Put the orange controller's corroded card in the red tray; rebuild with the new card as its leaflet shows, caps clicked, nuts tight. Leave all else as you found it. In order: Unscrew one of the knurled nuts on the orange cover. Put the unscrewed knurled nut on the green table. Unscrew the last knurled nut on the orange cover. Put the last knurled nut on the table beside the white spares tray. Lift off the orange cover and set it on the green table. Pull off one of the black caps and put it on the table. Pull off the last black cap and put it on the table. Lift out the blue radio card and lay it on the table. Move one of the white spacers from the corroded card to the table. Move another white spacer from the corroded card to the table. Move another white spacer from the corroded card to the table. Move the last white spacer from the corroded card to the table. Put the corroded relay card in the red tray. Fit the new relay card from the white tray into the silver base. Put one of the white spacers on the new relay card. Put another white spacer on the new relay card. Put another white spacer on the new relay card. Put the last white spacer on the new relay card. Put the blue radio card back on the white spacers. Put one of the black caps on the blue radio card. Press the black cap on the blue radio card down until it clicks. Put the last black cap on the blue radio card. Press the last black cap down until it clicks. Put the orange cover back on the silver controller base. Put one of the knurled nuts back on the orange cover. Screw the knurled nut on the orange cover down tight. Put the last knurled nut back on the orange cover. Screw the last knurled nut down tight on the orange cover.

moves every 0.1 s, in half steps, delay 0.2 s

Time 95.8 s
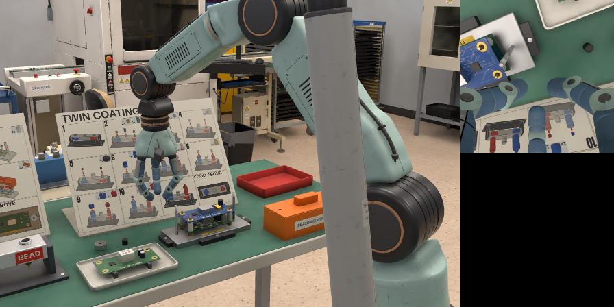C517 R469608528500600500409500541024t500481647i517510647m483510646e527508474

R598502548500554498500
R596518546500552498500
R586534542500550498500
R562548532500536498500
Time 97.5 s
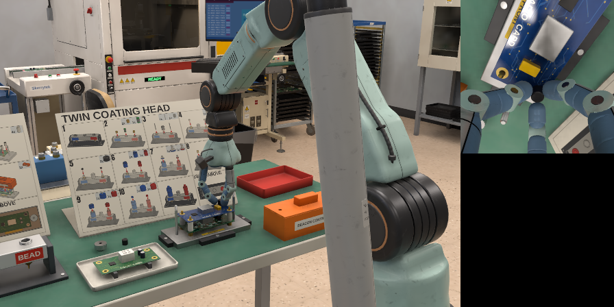C517 R499620543500600500447500585012t500487647i512507647m487507647e536508480

Rt500504498i494496497m504498498
Rt500510497i488493494m509495495
Rt500512495i485492492m511494492
Ri486492492
R502498504500500498500m511494493
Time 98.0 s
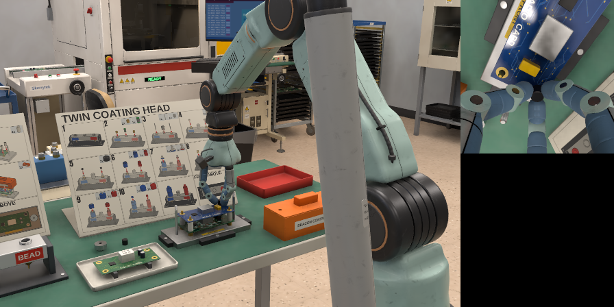C517 R499620543500600500447500585008t500488647i511507647m490505647e536508480

R502496504
R502494504t500511494i485491491m511494493
R500490502t500512494i484490490m513493492
R498488498t500514493i482489489m514492491
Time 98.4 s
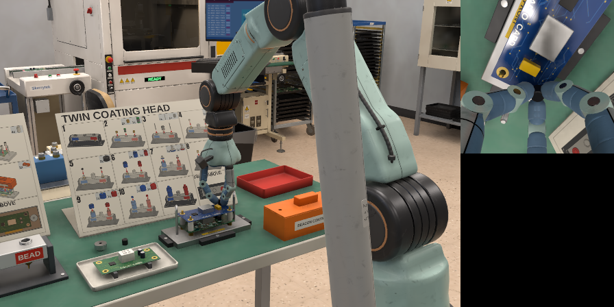C517 R499619543500600500447500585008t500488647i511507647m491505646e535508481

Ri482488488m515492491
R500498498t500512494i484489490m513493492
Rt500510495i487490492m511495494
hold
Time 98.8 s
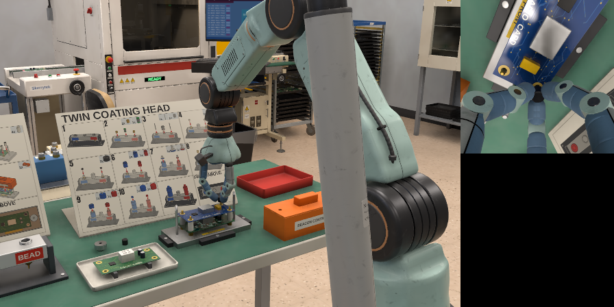C517 R499618543500600500447500585007t500489647i511507647m491505646e536507480

hold
R500490500
R498480494
R496478462
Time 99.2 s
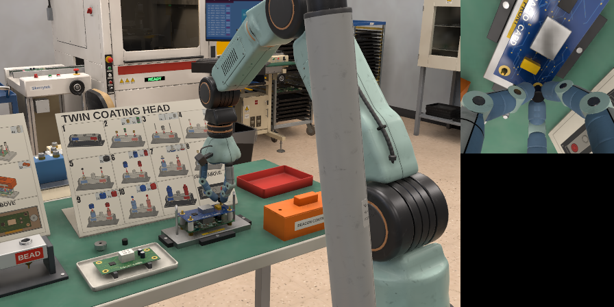C517 R499617543500600500447500585007t500489647i511507647m491505646e536507479

R492486424
R490502404
R488522398
R488538400t500511494i485489490m512494493
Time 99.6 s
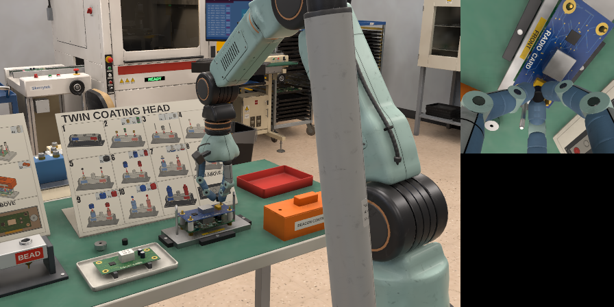C517 R497614529500600500447500585007t500489647i511507647m491505646e539502471

R488548406t500512494i483488489m514493492
R492560422t500514493i482487488m515492491
R494564444
R496550470
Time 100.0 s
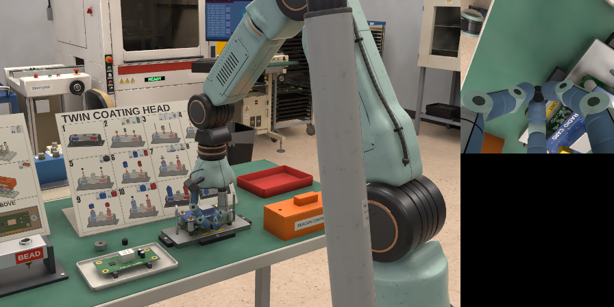C517 R495625509501600501447500585007t500489647i511507647m491505646e538500465

R498530492
R500514500t501511494i485488490m513494493
Rt501509495i487489491m510495494
hold
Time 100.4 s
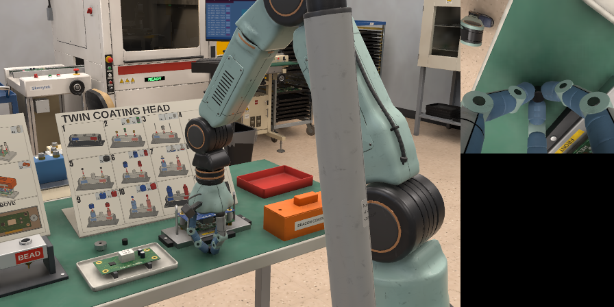C517 R494633505501600500447500585007t500489647i511507647m491505646e534502467

Rt501510495
Rt500508496i490492494m508497496
Rt500503499i496498498m503499499
Rt500499500i501501500m499501500
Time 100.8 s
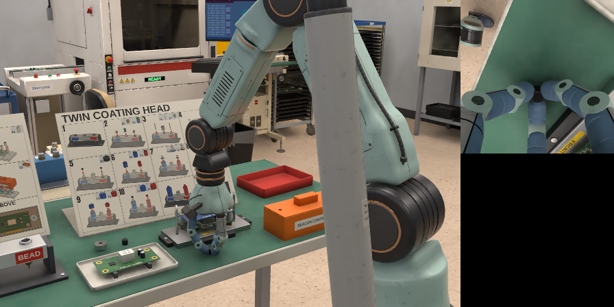C517 R494633505501600500447500585008t500488647i511506647m491505646e534502467

Rt500497500i503502500m497501500
Rt500495500i504502500m496502500
Rt500483499i514508499m485508500
Rt500486499i512507499m487508500
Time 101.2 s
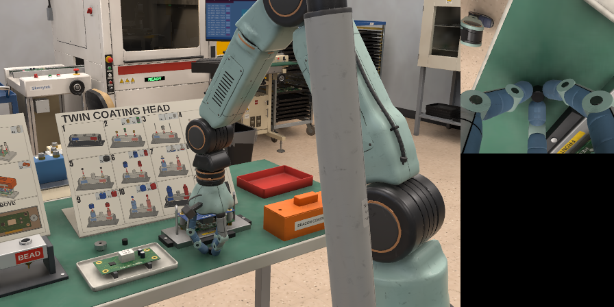C517 R494633505500600500447500585014t500485647i514508647m488507646e534502467

Rt500491500i508505499
hold
Rm499501500
R500496500
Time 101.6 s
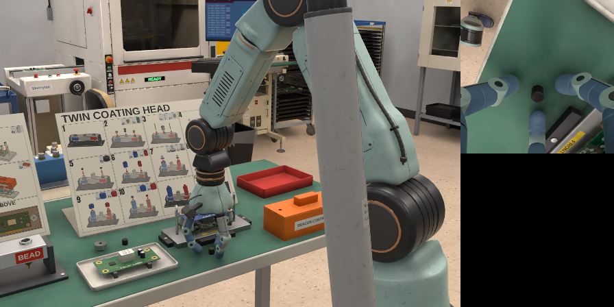C517 R494633505500600500447500585041t500471647i525514646m476514646e534502467

R500480500
R500462504
R496436522
R492416546
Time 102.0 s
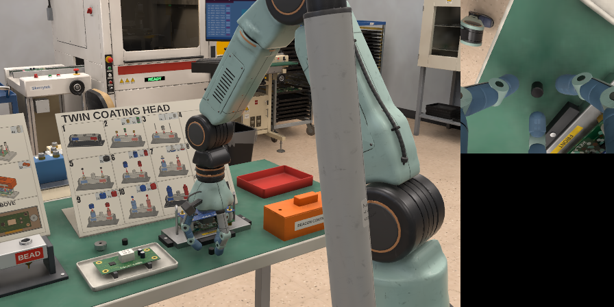C517 R494628505500600500447500585041t500471647i525515646m476514646e536501465

R488422572
R484442592
R482472602
R482500596
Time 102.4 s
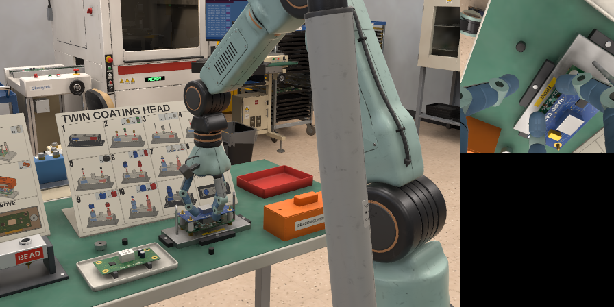C517 R492612520500600500447500585041t500471647i525515646m476514646e539500466

R490534558
R496556520
R500542500
hold
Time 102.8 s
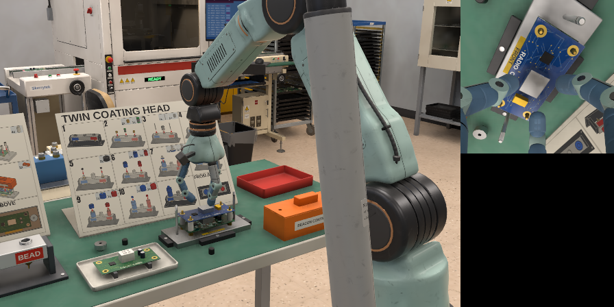C517 R489618533501600499447501585041t500471647i525515646m476514646e533506476

hold
hold
Rt500506500i496497500m504498500
hold
Rt500506499m504498500
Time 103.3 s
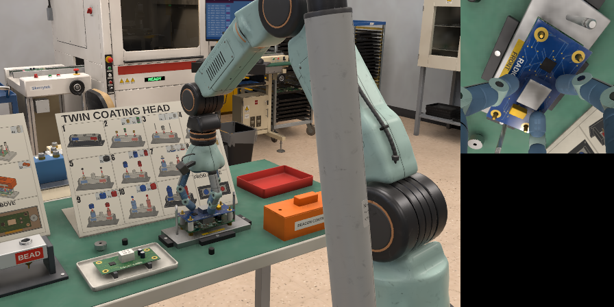C517 R489619533500600500447500585041t500472647i525515646m476514646e533507476

Rt500506500i496498500m504497500
Rt500503500i496498500m504497500
Rt500501499i499499499m501499499
Rt500505497i494496497m506496497
Rt500509495i489494494m511493494
